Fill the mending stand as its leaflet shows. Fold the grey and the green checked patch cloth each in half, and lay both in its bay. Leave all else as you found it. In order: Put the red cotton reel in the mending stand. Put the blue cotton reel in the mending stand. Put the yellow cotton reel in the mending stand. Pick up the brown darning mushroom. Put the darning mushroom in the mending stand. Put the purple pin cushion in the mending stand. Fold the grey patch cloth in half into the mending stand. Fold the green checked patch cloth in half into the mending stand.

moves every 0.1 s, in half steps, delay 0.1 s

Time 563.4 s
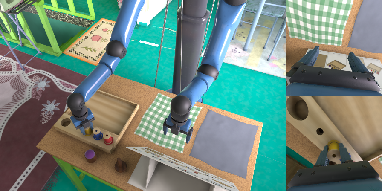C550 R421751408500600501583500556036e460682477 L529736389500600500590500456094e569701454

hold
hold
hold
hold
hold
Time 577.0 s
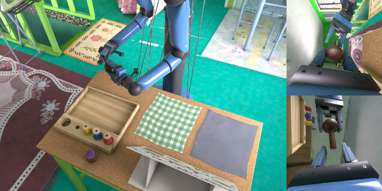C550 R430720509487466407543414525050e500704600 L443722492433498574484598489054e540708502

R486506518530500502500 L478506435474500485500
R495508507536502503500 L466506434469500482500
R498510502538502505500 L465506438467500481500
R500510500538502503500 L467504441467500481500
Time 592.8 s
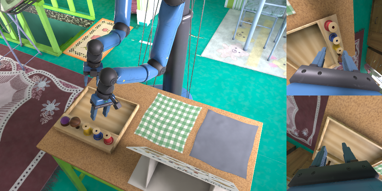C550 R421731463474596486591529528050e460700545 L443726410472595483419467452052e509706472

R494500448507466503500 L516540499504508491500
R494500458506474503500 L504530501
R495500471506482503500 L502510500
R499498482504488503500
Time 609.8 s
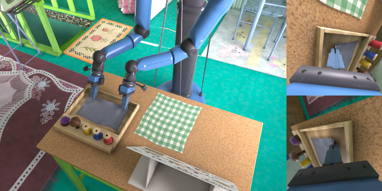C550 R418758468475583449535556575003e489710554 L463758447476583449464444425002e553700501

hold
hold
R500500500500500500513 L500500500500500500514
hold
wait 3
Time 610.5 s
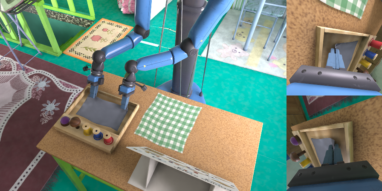C550 R418758468475583449535556575016e489709554 L463758447476583449464444425016e553700501

hold
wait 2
R508482514 L508482514
R514462525500500498506 L512460525500500500506
R510442522502500498500 L510440522502500498500
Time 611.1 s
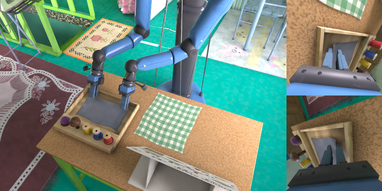C550 R419754471476583449536556575016e491710556 L464754450476583449464444425016e555701502

R510430512507498495515 L510428512507500497514
R523422496511500494500 L521422496511500494500
R542426482516500493512 L543428480514500492514
R569450469513500494500 L569450469513500494500
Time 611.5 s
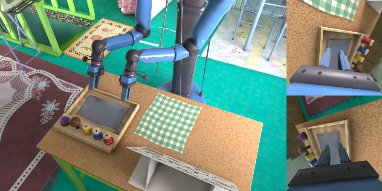C550 R423740472479586454537550578035e489709553 L468740450478586454463449422034e557702501

R591474461509500496500 L591476461511500496500
R604488459507500495500 L602490458507500495500
R604490459507500495505 L604492459505500495505
R601494460507500497500 L602494458507500495500
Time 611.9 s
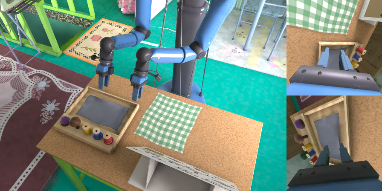C550 R443735464481590461539543581040e491709552 L488735442481590461461457419039e569706500

R599494460507500497500 L600496458507500497503
R599494460505500495500 L600496458505500497500
R599492460505500495505 L600494458505500495503
R601494460507500495500 L600494458507500495500
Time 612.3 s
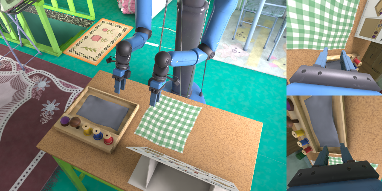C550 R468733454483593466541538583044e493709547 L513733432483592466459462417045e579708501

R601494460507500495503 L599494460507500497500
R601494460507500497500 L601496460505500495500
R599494460505500497500 L599494460505500495504
R590494464505500495500 L588494464505500497500
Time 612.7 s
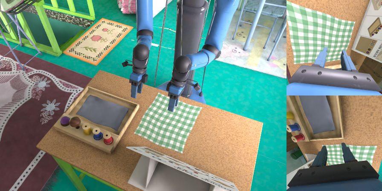C550 R487732447485594470541533585047e496707537 L532732424485594470458466416049e584709501

R575494472505500495500 L575496470505500497500
R549496481 L551498479
R525498488500500498503 L525498488
R509498496 L509498498500500498500
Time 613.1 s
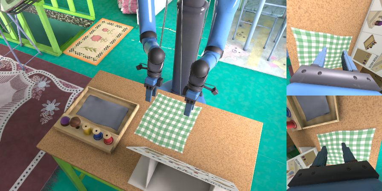C550 R502731441486595473542530585047e499705531 L546732419486595473457469415049e586709500

R502498500 L502498500
R500500502500500500500
R500500500
hold
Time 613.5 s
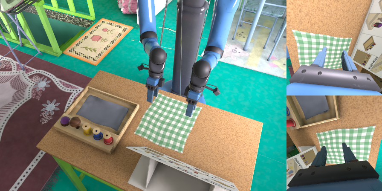C550 R502731441487595473543530585050e500705530 L547731419486595473457470415049e586709500

hold
hold
R498518500507500497500 L498518498507500497500
R496542499516500493500 L498542498516500493500
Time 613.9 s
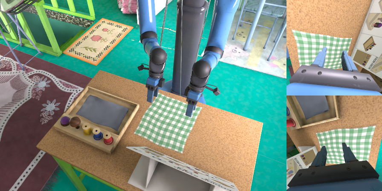C550 R502733441487596475543528586050e499705530 L547733419487596475457472414049e586708499

R493566497523500488500 L499564496523500488500
R491580496527500487500 L497578493527500487500
R492582498525500486500 L495582493527500487500
R494576499523500488500 L497576495523500488500
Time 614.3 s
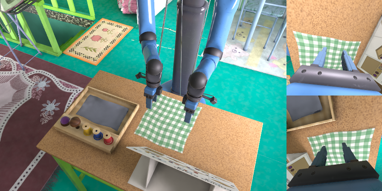C550 R501747440495600491544510589050e498702523 L546747418495600492455490411049e582707492

R496566501514500492500 L498564500514500492500
R500552502505500497500 L500552502
R500536502 L502536500
R500520500500500500477 L502522500500500500479
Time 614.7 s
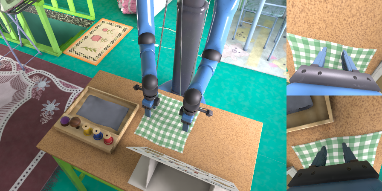C550 R500761440500600501545499589050e497701520 L546761417500600500455500411049e581706489

R502510500 L500510500
R502504498498500500460 L498502500498500500460
R502504498500500500490 L496502501
R502504498500500500490 L496502501500500500490
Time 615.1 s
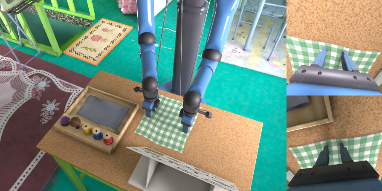C550 R500762440500600500545500589021e497700520 L546762417500600500455500411044e581706489

R502504498500500500493 L498502502502500500490
R502504500500500500491 L498502502502500500490
R502504500500500500490 L498502500500500500495
R502502500500500500490 L500502500500500502492
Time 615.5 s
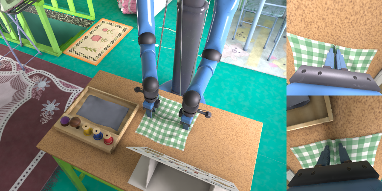C550 R501762440500600500545500589016e497700520 L545762417500600500455500411024e580706489

R500502500500500500495 L500502500500500502490
L500502500500500500490
R500504500500500500492 L500502500500500500495
R500504502500500500490
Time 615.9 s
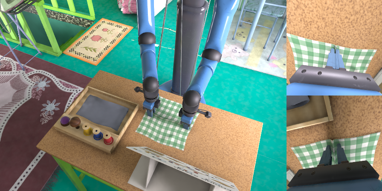C550 R501762440500600500545500589012e497700520 L545762417500600500455500411003e581706489

R500502500500500500494
hold
R500504500500500498495
R500504502500500500495
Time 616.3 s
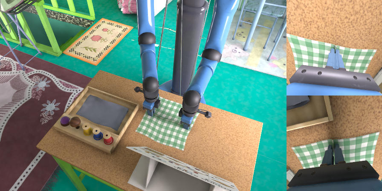C550 R501762440500600500545500589011e497700520 L545762417500600500455500411003e581706489

R500502502500500500495
hold
R500504500
hold
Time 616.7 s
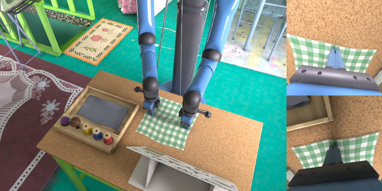C550 R501762440500600500545500589003e497700520 L545762417499600500455499411003e581706489

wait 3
R500478500496500501500 L500476500498500502500
R500450500491500504500 L500450500493500505500
R500428500484500507500 L500428500484500507500
R500416500480500510500 L500416500480500510500
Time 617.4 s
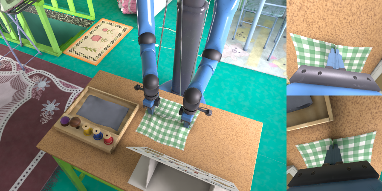C550 R501755440498600496545505589003e498702523 L545755417497600496455495411003e582707492

R500410498475500514500 L498410498473500513500
R497410495470500517500 L499410496471500515500
R497412493468500518500 L497412493468500516500
R497412493468500516500 L495414493468500516500
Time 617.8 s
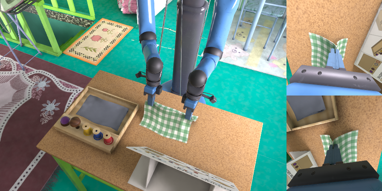C550 R500736439488596475543528586003e499705530 L545736417487596475457472414003e586708499

R493412495468500516500 L493412495468500516500
R482416499468500516500 L482414499468498516500
R452436507477500512500 L452434507477498512500
R420458515489500506500 L422460515489500506500
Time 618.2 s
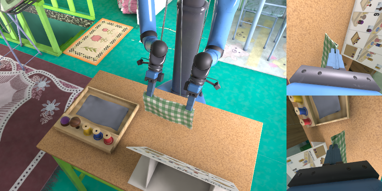C550 R497717439477586454538551577003e499706535 L542717416477586454462448423003e587709503

R403480518498500502500 L402480520498500502500
R399496519502500500500 L398494521502500498500
R398502523504500499500 L398500523504500499500
R400500523504500499500 L400500523504500499500
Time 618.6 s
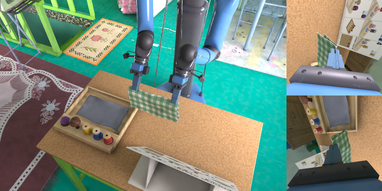C550 R476714443477585453538553576003e493707538 L521714420477585452463447424003e578707498

R400498523504500499500 L399498525504500499500
R400498523504500499500 L399498525504500499500
R398498523504500499500 L400500523505500497500
R398500523504500499500 L400500523505500497500
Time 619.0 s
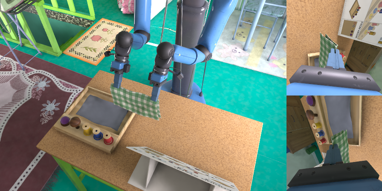C550 R451714448478587455538549578003e487706537 L496714426479587455462451422003e564703493

R398500523505500497500 L400498523504500499500
R400500523504500499500 L400498523506500499500
R400498523504500499500 L400498523
R402498522506498499500 L402498524504500499500
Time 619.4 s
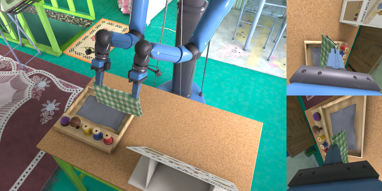C550 R431714452480589458539546580003e478704534 L476714430480589458462454420003e549695490

R415498520504500499500 L414498522
R431500517502500498500 L431498517504500501500
R455500510502500500500 L455498510
R479498504 L478498506
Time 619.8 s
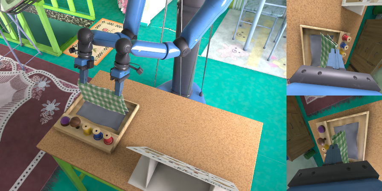C550 R413714456482590461539543581003e470701531 L458713435481590461462457419003e538687489

R493496503 L493498503500500500500
R500498502
hold
hold
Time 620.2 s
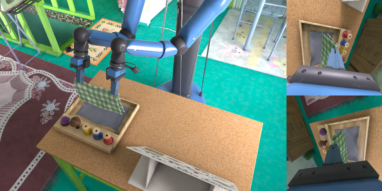C550 R412714457481590461539544581003e469701531 L457713435481590461462457419003e537686489

hold
hold
hold
hold
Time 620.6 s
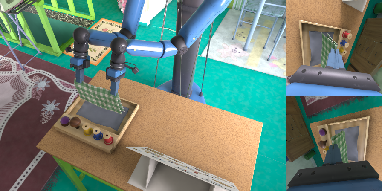C550 R412714457481590461539544581003e469701531 L457713435481590461461457419003e537686489

L500500500
hold
hold
R488502475 L488502477
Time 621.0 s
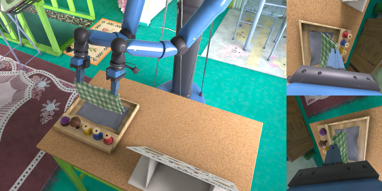C550 R412714457481590461539544581003e469701531 L457713435481590461461457419003e537686489

R477504451 L477506451
R467510430 L469512431
R464520424 L465520426
R469532437 L471532437
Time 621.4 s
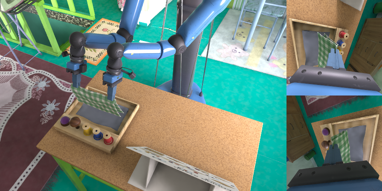C550 R405716443482590461539543582003e463695522 L451716421482590461461457418003e531677481

R481540460 L481542460
R492544486 L492546486
R503544507498500502500 L501544506497500504500
R510538522495500503500 L510538522495500503500
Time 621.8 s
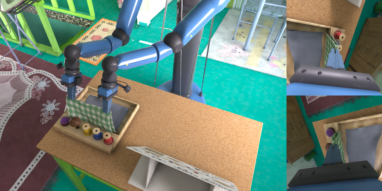C550 R403726438482590461539543581003e463695521 L448726417481590460462456419003e529674479

R516532534493500503500 L516532534493500503500
R521534541493500503500 L519534540493500505500
R522540545493500505500 L522540545493500503500
R523542547493500505500 L523544547493500503500
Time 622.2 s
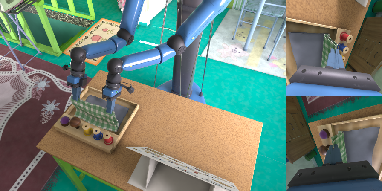C550 R407733445480588457538548579003e470701531 L452733424479588457463452421003e536685486

R523542547493500503500 L523544547493500503500
R522542545493500503500 L522544545493500503500
R521544541 L521542541495500503500
R519544538496500501500 L519542540498500502500
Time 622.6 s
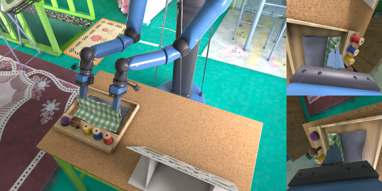C550 R411743455477585453536552577003e479707542 L456743434477585452464447423003e544693494

R517542538 L517544538498500502500
R519544540498500502500 L517544538496500501500
R519542538497500504500 L519542538496500501500
R516536534496500501500 L516536534
